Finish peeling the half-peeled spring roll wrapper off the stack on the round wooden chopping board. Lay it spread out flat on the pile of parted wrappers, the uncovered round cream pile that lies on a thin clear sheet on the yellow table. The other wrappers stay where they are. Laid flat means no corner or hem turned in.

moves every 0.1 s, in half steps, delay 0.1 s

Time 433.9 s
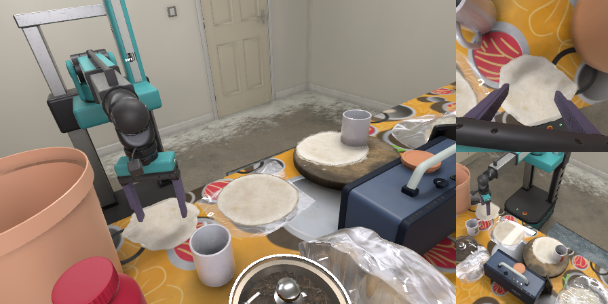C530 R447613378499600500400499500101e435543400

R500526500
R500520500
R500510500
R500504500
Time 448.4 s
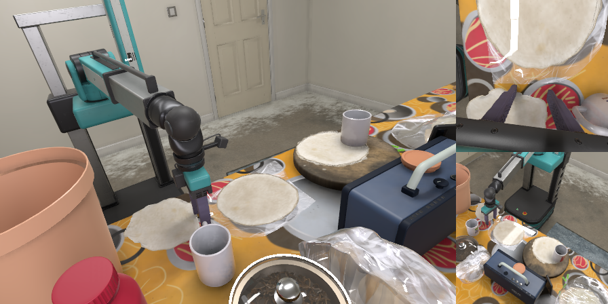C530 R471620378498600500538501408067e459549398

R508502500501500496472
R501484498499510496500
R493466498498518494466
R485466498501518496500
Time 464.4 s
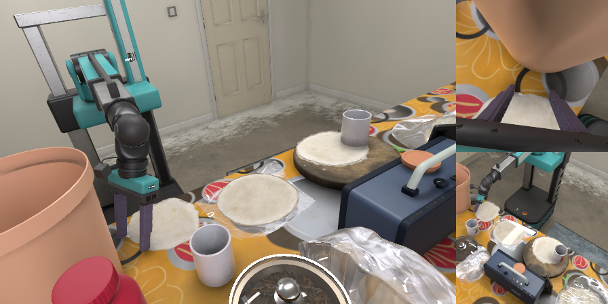C530 R429619365481594471417500555077e431552407

hold
R501530498504502501511
R503530495
R503530495502500501515
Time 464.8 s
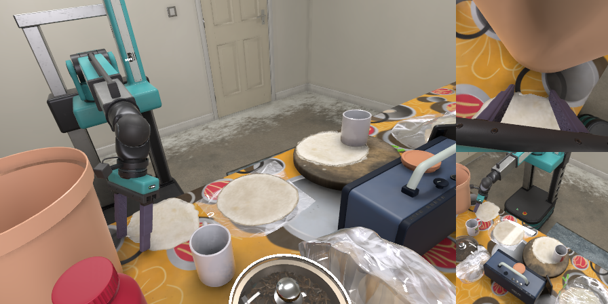C530 R429619365480594471417500556080e431552406

R501530496502500501500
R501530496502500501507
R500530494
R500530494502500501508
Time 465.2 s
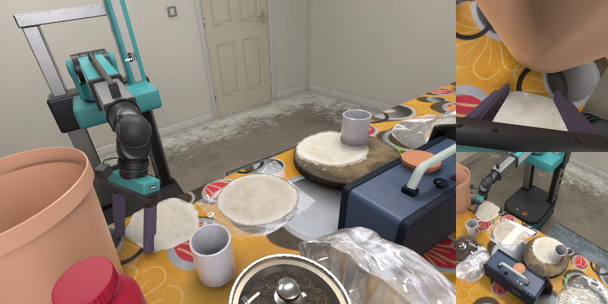C530 R430619364480594471417500556098e432552406

R502530491
R502530493502502501507
R502530491
R500528494
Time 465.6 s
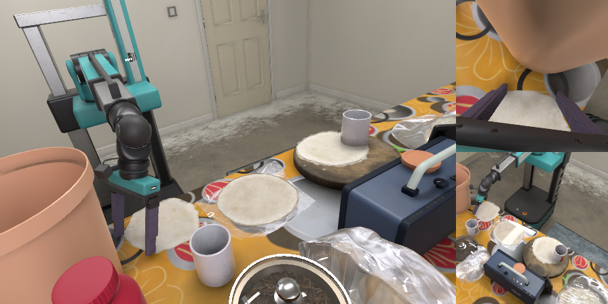C530 R430619364480594471417500556108e432552405

R500526494
R500526494502500501500
hold
hold
R500526494502500501497
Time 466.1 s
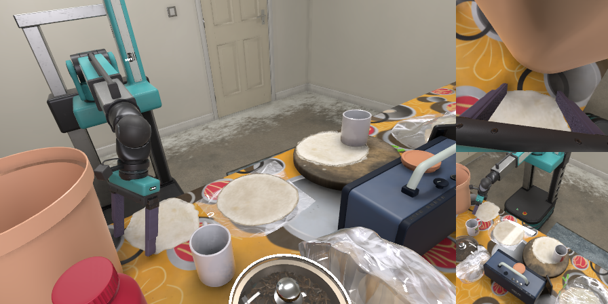C530 R430619364480594471417500556108e432552405

R498528494502502501500
R496528495502502501494
R495528495501502502500
R493528498501502502496
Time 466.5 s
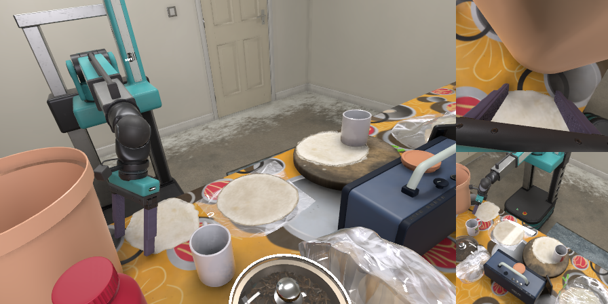C530 R430619364480594472418500557102e432552405

R491530498
R493530498502502501500
hold
hold
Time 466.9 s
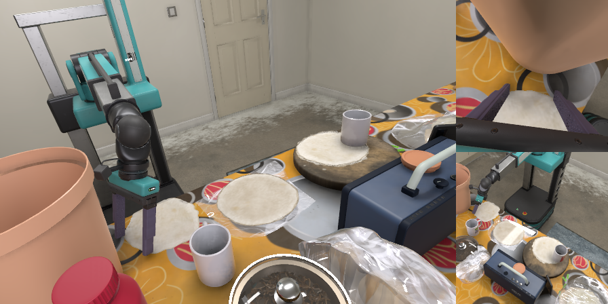C530 R430619364480594471418500557097e432552405

R497514497
R495522497
R495520497
R497518497
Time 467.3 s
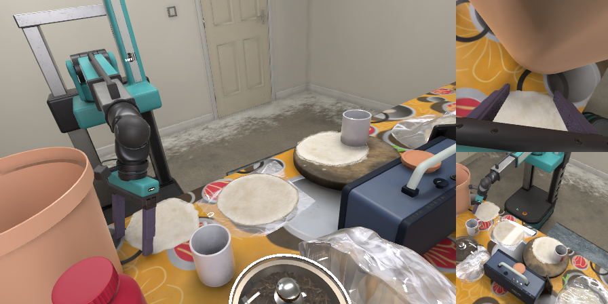C530 R430619363480594472418500557097e431551405

R499514496
R499508496
R499504498
R500498500
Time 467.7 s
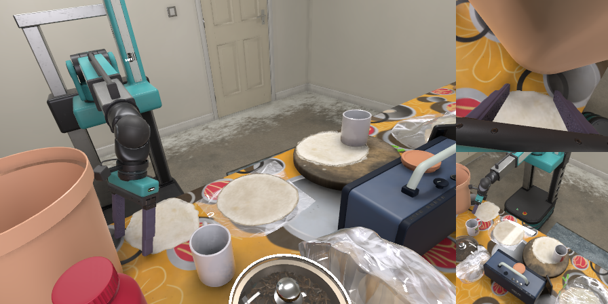C530 R430619363480594472418500558097e431551404

R499492502
R499488504501502502500
R496486509499506502500
R495488512499512504497
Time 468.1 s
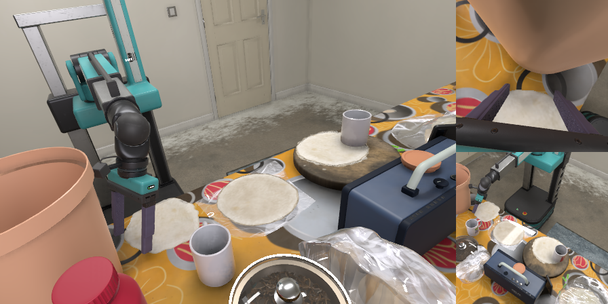C530 R429617364479594472419499558098e432550405

R493488512497518505500
R491490513498524507500
R489492513496526509500
R490492515496528509500
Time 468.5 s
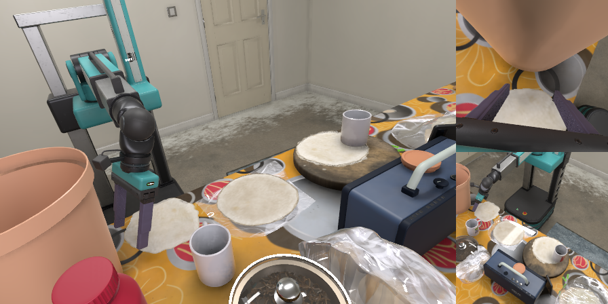C530 R428615366473593474426497568098e434548406

R488494516496532509484
R488494516494534510474
R488494518494534510500
R488494518494534510491
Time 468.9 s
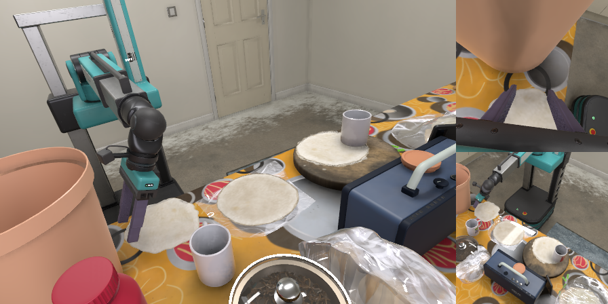C530 R425613370460589479446495584069e440549406

R488496518497536511500
R489498520497536511492
R489498520494534510500
R489496520494534510496
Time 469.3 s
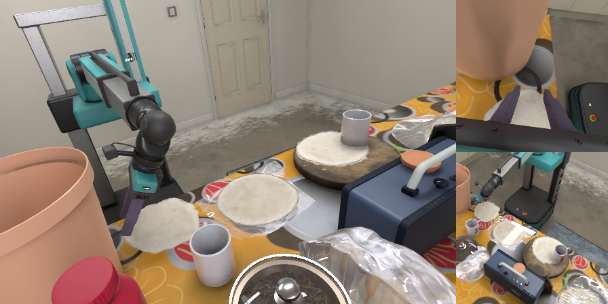C530 R423612374450586487467495594052e445550403

R488496518496532509500
R490498517496530509500
R490498517496526509500
R492498517498524507500
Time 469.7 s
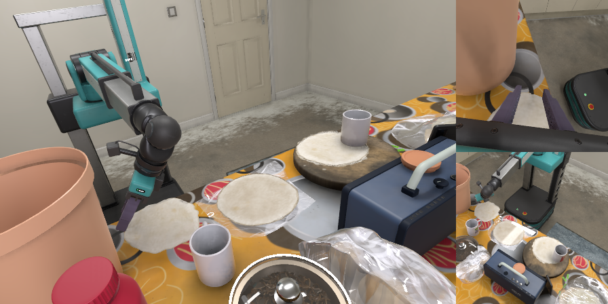C530 R421611378442581498492497600048e448552401

R492500515497520505500
R491500513499516504500
R493502512499510504500
R496502509499506502500
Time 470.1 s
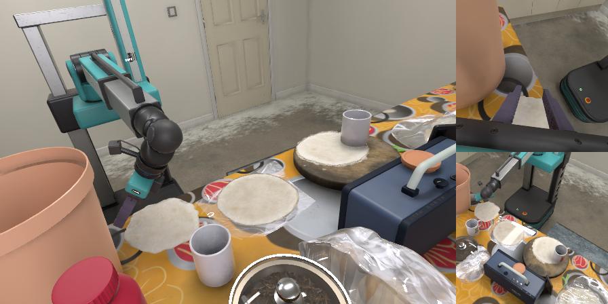C530 R419611381439579504505499600048e448554399

R498504507
R497504505
R497514503
R499522502500500500505
